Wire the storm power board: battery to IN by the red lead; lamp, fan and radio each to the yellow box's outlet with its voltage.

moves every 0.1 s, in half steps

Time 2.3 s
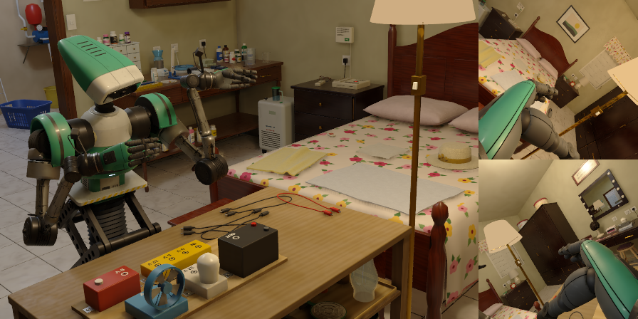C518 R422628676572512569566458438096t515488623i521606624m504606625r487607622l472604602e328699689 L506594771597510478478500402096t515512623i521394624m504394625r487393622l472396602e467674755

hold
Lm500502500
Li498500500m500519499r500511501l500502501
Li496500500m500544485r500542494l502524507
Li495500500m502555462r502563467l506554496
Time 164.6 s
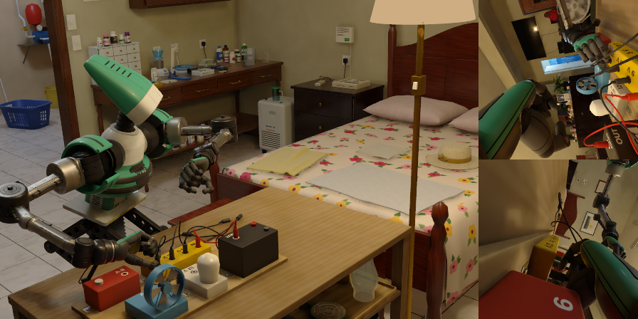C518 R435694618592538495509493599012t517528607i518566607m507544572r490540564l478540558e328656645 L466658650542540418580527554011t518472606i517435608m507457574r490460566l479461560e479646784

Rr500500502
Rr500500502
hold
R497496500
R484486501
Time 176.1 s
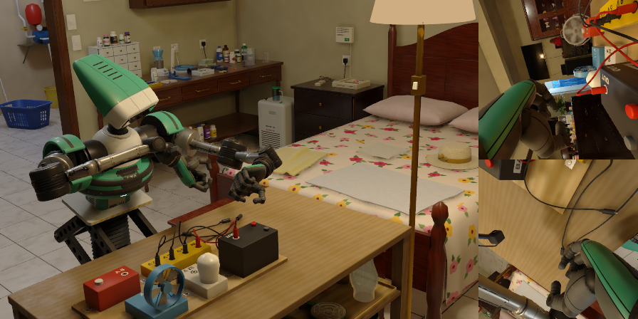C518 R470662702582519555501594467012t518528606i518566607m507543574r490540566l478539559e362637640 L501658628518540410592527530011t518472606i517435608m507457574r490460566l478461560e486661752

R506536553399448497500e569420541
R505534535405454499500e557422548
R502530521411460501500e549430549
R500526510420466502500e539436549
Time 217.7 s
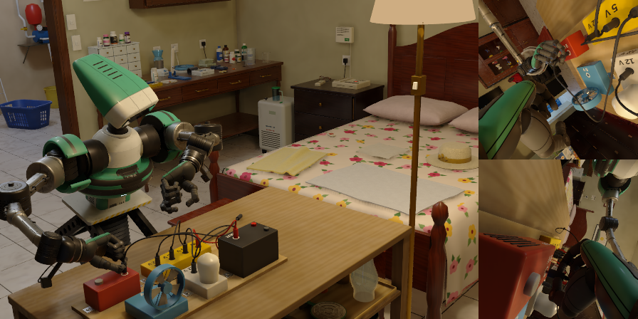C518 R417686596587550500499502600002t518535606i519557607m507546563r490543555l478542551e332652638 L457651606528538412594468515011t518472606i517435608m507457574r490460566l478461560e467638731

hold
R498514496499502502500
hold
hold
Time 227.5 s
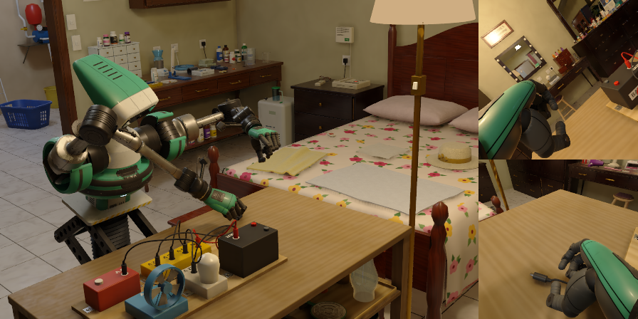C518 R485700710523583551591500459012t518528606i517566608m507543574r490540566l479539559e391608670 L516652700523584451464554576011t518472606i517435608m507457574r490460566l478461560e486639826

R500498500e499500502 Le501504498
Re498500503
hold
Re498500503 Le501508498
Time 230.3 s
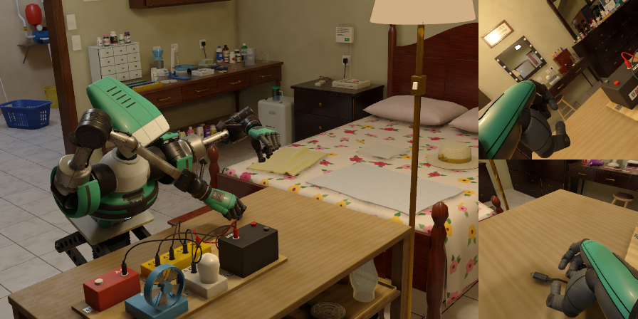C518 R485700710523583551591500459012t518528606i517566608m507543574r490540566l479539559e386612676 L516651700523584451464554576011t518472606i517435608m507457574r490460566l478461560e490655821

R500498500e493512485 L500500500
Re496512488
Re498510489
R500500500
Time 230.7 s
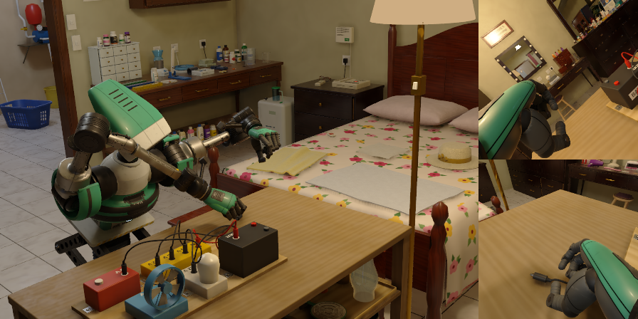C518 R485700710523583551591500459012t518528606i517566608m507543574r490540566l479539559e384614673 L516652700523584451464554576011t518472606i517435608m507457574r490460566l478461560e491657821

Re500506493
Re499506494 L500500500500498500500
hold
hold
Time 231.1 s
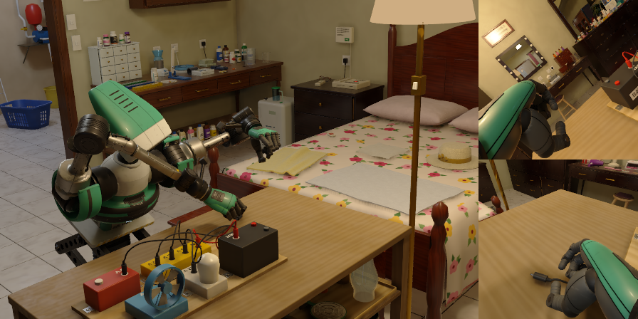C518 R485700710523583551591500459012t518528606i517566608m507543574r490540566l479539559e384615672 L516652700523584451463554576011t518472606i517435608m507457574r490460566l478461560e491658820

hold
hold
hold
R505506511e509514484
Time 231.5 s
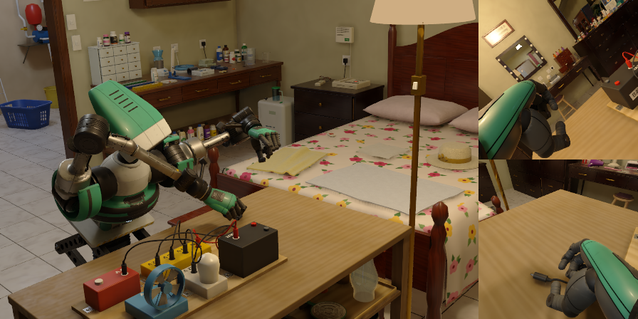C518 R485700710523583551591500459012t518528606i517566608m507543574r490540566l479539559e384615672 L516652700523584451463554576011t518472606i517435608m507457574r490460566l478461560e491658820

R509510521e517526473
R513514526e523534467
R513516526e525536471
R510516524499500502500e523534477
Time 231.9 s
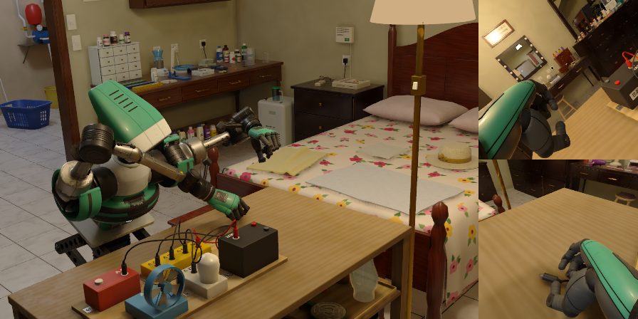C518 R488704715523583551591500459012t518528606i517566608m507543574r490540566l479539559e388621667 L516652700523584451463554576011t518472606i517435608m507457574r490460566l478461560e491658820

R508518520e521530481
R506516512e517528483
R504516508e513526482
R500516503e509526480
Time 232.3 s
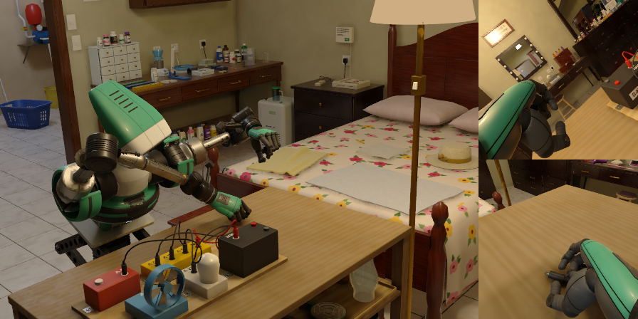C518 R489707718523583551591500459012t518528606i517566608m507543574r490540566l479539559e392627663 L516652700523584451463554576011t518472606i517435608m507457574r490460566l478461560e491658820

R500512500e507524480
R500510500e505522482
R499510502e504522483
R500508500e505520486
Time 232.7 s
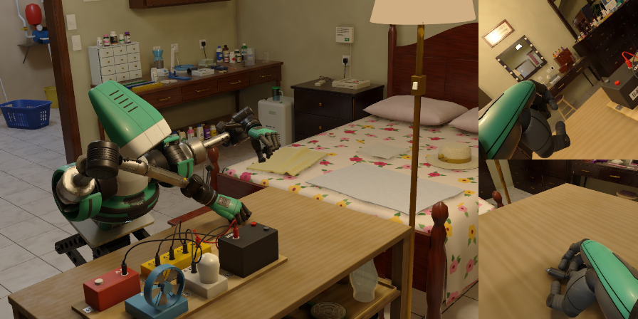C518 R489709718523583551591500459012t518528606i517566608m507543574r490540566l479539559e393631660 L516652700523584451463554576011t518472606i517435608m507457574r490460566l478461560e491658820

R500506500e503520485
R500502500e501512491
Rl500500501e501506496
Rm499500500r499501501
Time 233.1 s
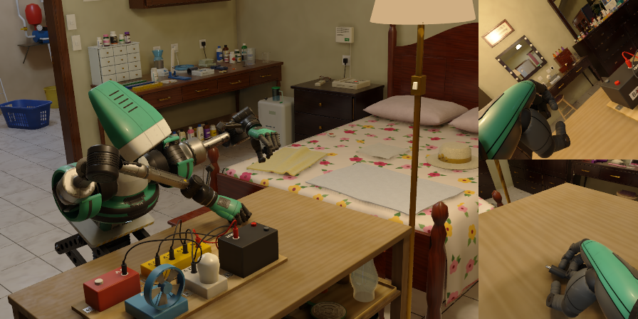C518 R489710718523583550591500459012t518528606i517566608m507543574r490540566l479539559e394634658 L516652700523584451463554576011t518472606i517435608m507457574r490460566l478461560e491658820

hold
hold
hold
R500504500t499500501l501500500
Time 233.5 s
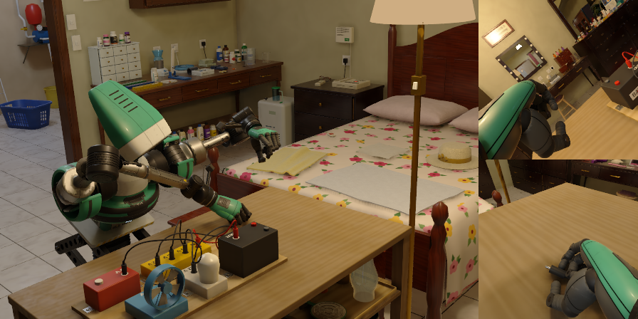C518 R489710718523583550591500459012t518528606i517566608m506543574r490540566l479539560e394634658 L516652700523584451463554576011t518472606i517435608m507457574r490460566l478461560e491658820

R500508500e503516490
hold
R500508500502500501500t499500501
Rm501501500
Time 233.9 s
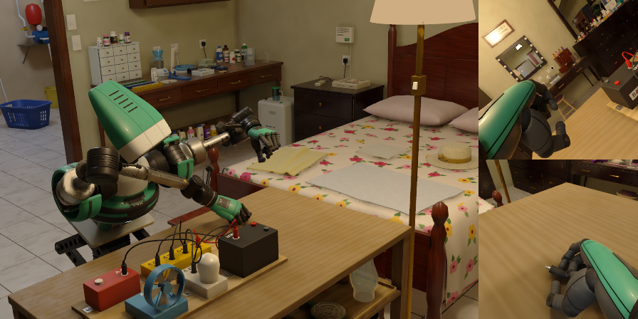C518 R489710718523583551591500459011t518528606i517566608m506543574r490540566l479539560e394635657 L516652700523584451463554576011t518472606i517435608m507457574r490460566l478461560e491658820

Rr501500500
Rt499503500i500497500
Rt500505500i501495500
Rm499499500
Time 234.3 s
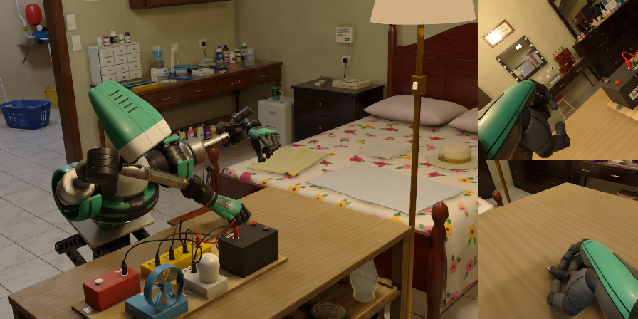C518 R489710718523583551591500459007t518531606i518563608m507544574r491540566l479539560e394635657 L516652700523584451463554576011t518472606i517435608m507457574r490460566l478461560e491658820

Ri500500499
Ri499502500
Rt499501500
Rt499502500
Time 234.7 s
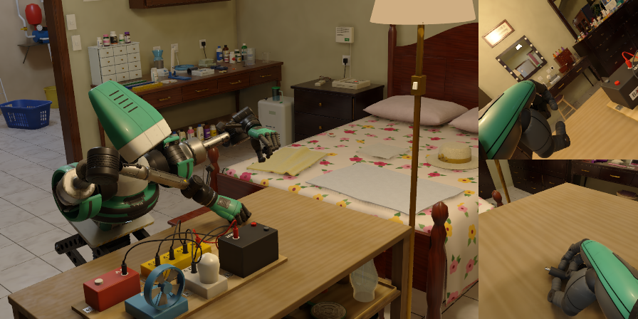C518 R489710718523583550591500459005t518533606i518563608m506543574r491540566l479539560e394635657 L516652700523584451463554576011t518472606i517435608m507457574r490460566l478461560e491658820

Rt499503500
Rt499503500
hold
Rt499497500
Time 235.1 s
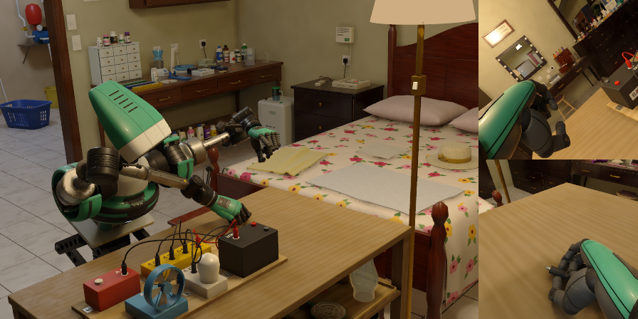C518 R489710718523583550591500459003t518536606i518563608m506543574r491540566l479539560e394635657 L516652700523584451463554576011t518472606i517435608m507457574r490460566l478461560e491658820

Rt500504497i501493497m500500499r499500499l500500499
Rt501512493i503486493m500500497r500500497l500500497
Rt502518490i504482490
Rm501500497r500500497l501500497
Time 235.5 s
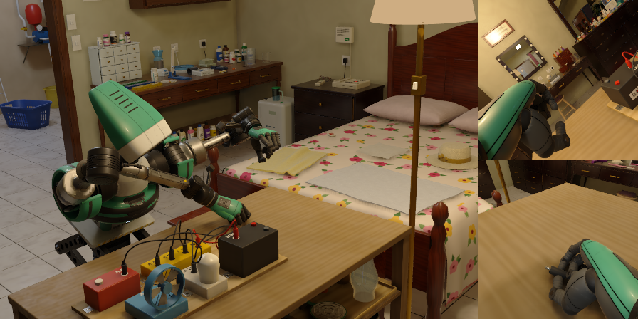C518 R489710718523583550591500459000t518537605i519560606m506543571r490540564l479539557e394635657 L516652700523584451463554576011t518472606i517435608m507457574r490460566l478461560e491658820

Ri503484491m501500497r500500497
Rt502516491m500500497l501500498
Rm500500497r500500497l500500498
Rt502516490m500500497l500500498
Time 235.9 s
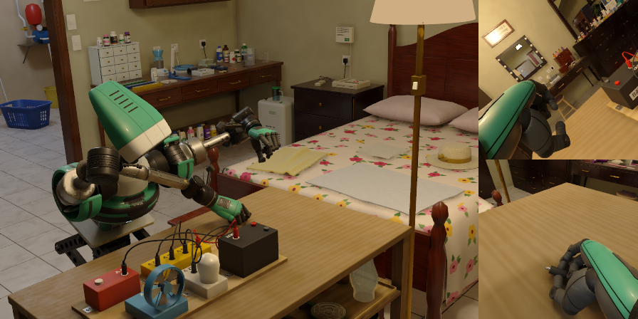C518 R489710717523583550591500459000t518538605i519560607m507543567r490540561l479539555e394635657 L516652700523584451463554576011t518472606i517435608m507457574r490460566l478461560e491658820

hold
Ri503483490m500500497r500501497l500501498
hold
hold
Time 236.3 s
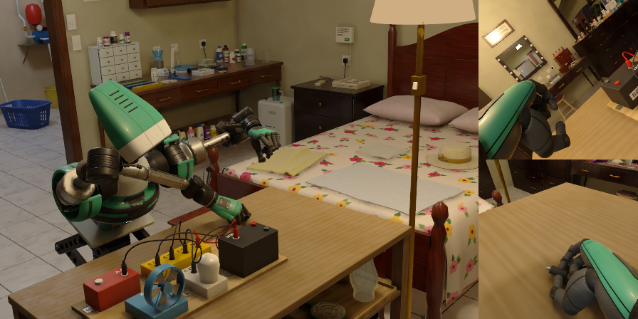C518 R489710718523583550591500459000t518538604i518560606m507543564r490541559l479540553e394635657 L516652700523584451463554576011t518472606i517435608m507457574r490460566l478461560e491658820

Rm500501499r500501498l500501499
hold
hold
Rm500501499r500501499l500501499
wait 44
R497488500e496504492
